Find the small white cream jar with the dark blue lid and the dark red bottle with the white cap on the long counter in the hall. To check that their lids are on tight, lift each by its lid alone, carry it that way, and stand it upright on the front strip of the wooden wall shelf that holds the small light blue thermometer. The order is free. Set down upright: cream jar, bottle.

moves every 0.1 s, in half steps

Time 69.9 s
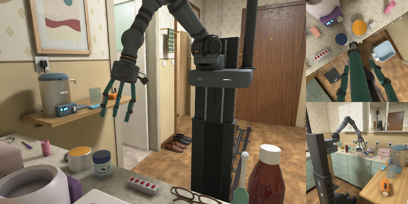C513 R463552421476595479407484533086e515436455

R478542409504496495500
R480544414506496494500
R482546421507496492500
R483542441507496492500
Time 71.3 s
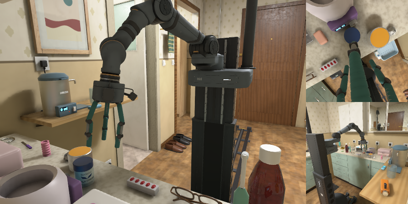C513 R458566399486598487405490529086e505457437

hold
R496500499500500500497
R487500489
R477500477500500500495
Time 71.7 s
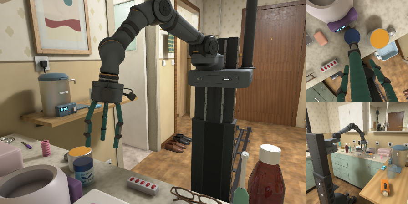C513 R457566398486598487405490529083e505458437

R461500462
R453502453
R461502462
R474500473
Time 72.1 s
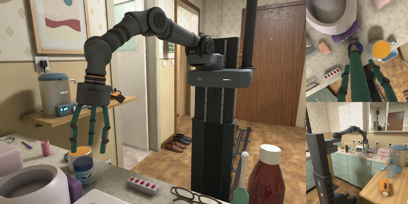C513 R449567389486598488405491529081e500469434

R486498486497498503500
R495498496497500503497
hold
R501500498500500500500
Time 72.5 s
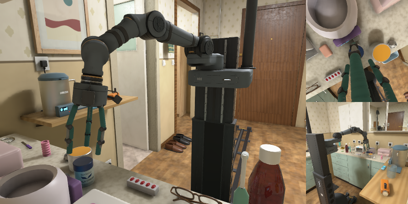C513 R447566388485598486405490529078e499471434

hold
hold
hold
hold
hold
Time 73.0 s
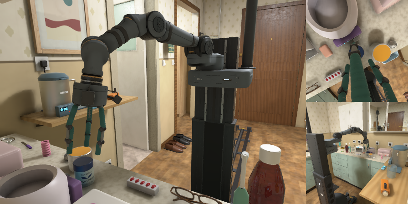C513 R447566388485598486405490529078e499471433

R496514499
R495526496
R495532496
R495530496
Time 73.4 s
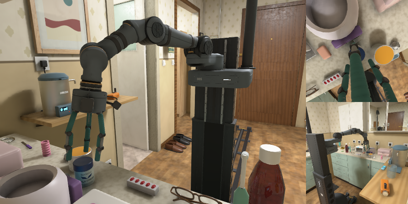C513 R446572387486598487405490529078e498476433

R495528496
R495522496
R497512497
hold
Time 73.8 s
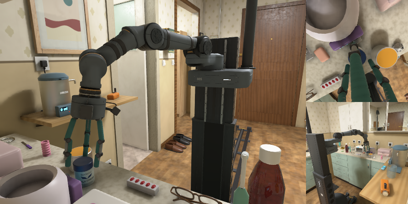C513 R445576386485598487405490529078e497481433

hold
hold
hold
R500502500500500500465
hold
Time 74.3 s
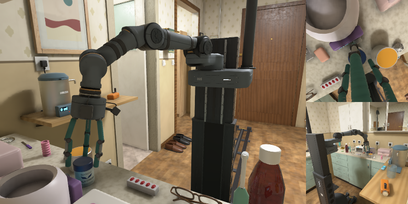C513 R445576386485598486405490529074e497481433

R500502500
hold
hold
hold
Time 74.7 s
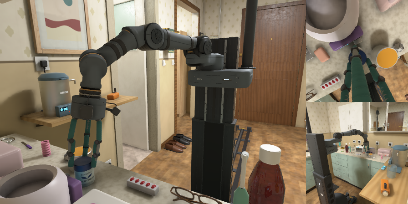C513 R445576386485598486405490529059e497481433

hold
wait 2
R502502501
hold
hold
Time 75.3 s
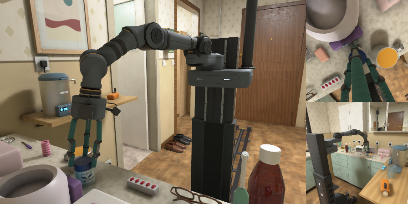C513 R445576386485598486405490529058e497481433

R503488503
R505472504
R505452504
R506446506
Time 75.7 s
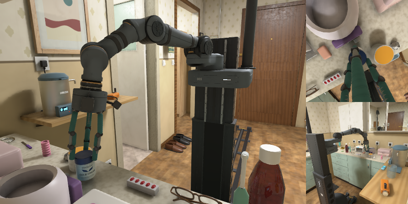C513 R446569387485598486405490529058e498475433

R504456506
R503470503
R502486501
hold
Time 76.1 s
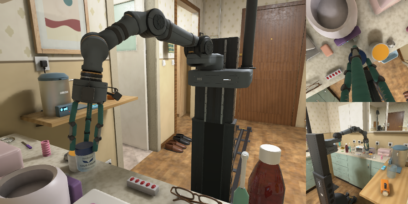C513 R447564388485598486405490529058e499469434

hold
hold
R499480508
R499458521500502500500
R498440540500504500500
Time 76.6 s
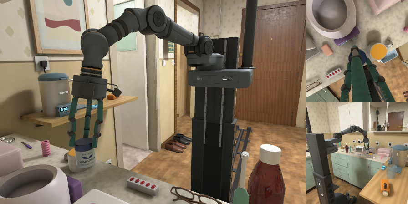C513 R447559390485598486405490529058e500465435

R497432561500504500500
R497438580501504498500
R496450592501506498500
R495466596501514498500
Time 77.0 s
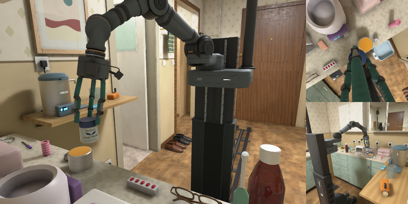C513 R446546406484598486406489533058e502449446

R495478594503522499500
R494486598503526499500
R495492602501526498500
R494496611501524498500e506478549
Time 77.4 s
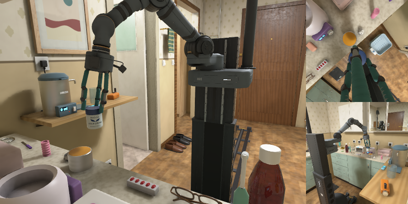C513 R444543427482598489414490549058e504441457

R493496612503522499500
R496496609503520499500
R494496609502520501500
R494498609500520500500
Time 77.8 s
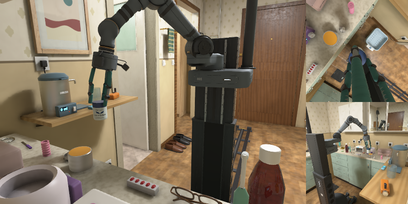C513 R443542452480598492422489562058e504436468

R494498609501520498500
R493496606501520498500
R494496609501520498500
R494496609502518501500
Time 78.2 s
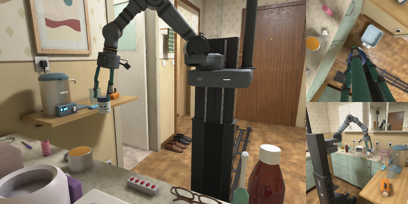C513 R441541475480598495433490573058e503434480

R494496609502520501500
R495496607500520500500
R494498609501520498500
R494498609503520499500
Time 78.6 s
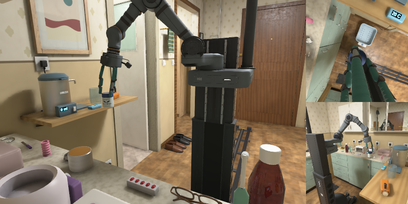C513 R440541499480598498444490583058e501434493

R494496609502520501500
R495496607499518502500
R495496607500518500500
R494496609502520501500
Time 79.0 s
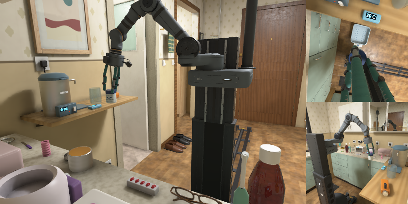C513 R438540523480598501457490590058e498435506

R493496608502520501500
R495496607500520500500
R495496607500520500500
R494496609501520503500
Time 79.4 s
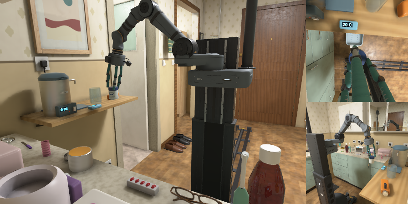C513 R437540548481598504472491595058e495438520

R493496606501518503500
R493496606502518501500
R494496609502520501500
R494498609501520503500
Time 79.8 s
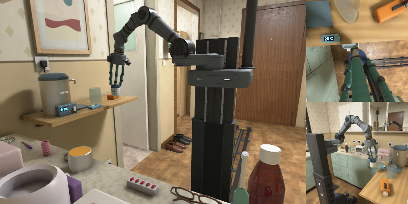C513 R435539571482598507486490599058e492443535

R494498604501520503500
R496498592499524502500
R496502582501528503500
R496508571502518501500
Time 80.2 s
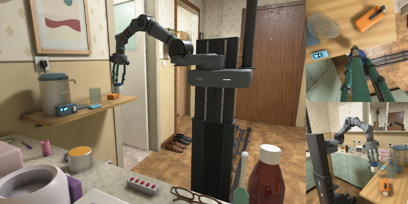C513 R434539593483598510505490599058e490450549

R494514562502506501500
R497528556
R497538544
R497540525
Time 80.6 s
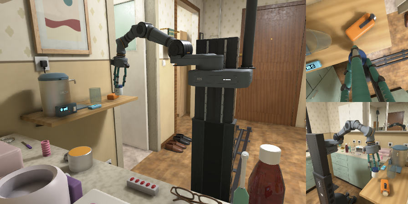C513 R433545605484598511507490599058e488458558

R499536508
R500520500
R501504498
hold
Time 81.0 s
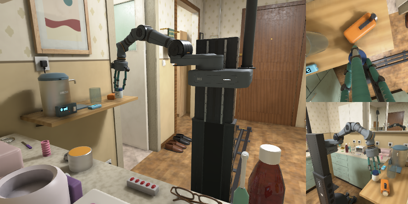C513 R433550606483598512507489599058e488461559

hold
R500500500
R500504500
R500508500
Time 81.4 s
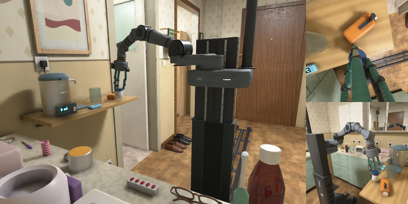C513 R433551606483598512507489599058e487461560

R500510500
R500510500
R501510498
R501510498
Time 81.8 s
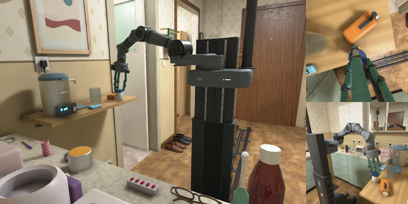C513 R433553606483598511507490599058e487462560

R500510500
R500510500
R500510500
R502510501
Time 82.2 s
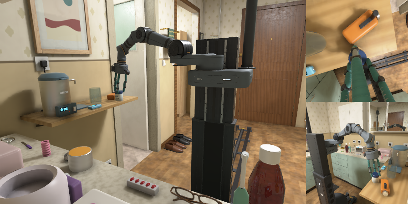C513 R433556606483598512507490599058e487464560

R500498500
hold
hold
hold
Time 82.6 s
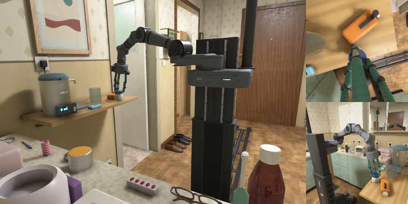C513 R433556606483598512507490599058e487464560

hold
hold
R500500500500500500515
hold
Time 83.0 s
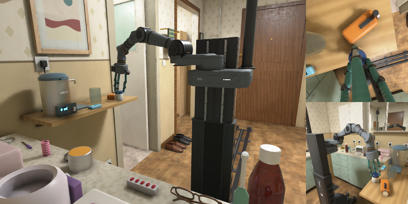C513 R433556606483598512507490599059e487464560

hold
R502500501
hold
hold
